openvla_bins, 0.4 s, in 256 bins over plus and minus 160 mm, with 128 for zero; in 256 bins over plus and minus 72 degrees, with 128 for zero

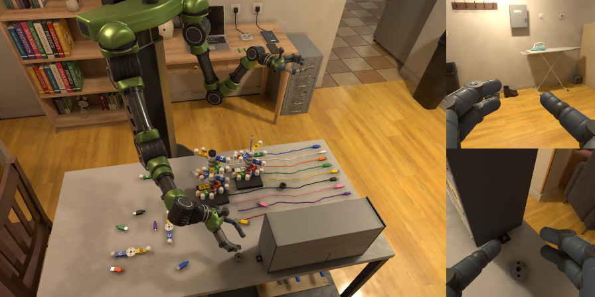R 54 323 1034, 73 68 6, -39 49 -78, 43, tips 0 -31 145, 12 30 147, -12 29 147. L 384 -407 1437, 100 7 -1, -6 81 -59, 43, tips 0 31 145, 12 -30 146, -12 -30 146. Base. Camera 1837, 2 -70 -72

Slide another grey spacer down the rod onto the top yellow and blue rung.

127 144 140 128 127 127 88 128 128 128 128 128 128 128 128 128 128 128 128 128 128 128 88 128 128 128 128 128 128 128 128 128 128 128 128
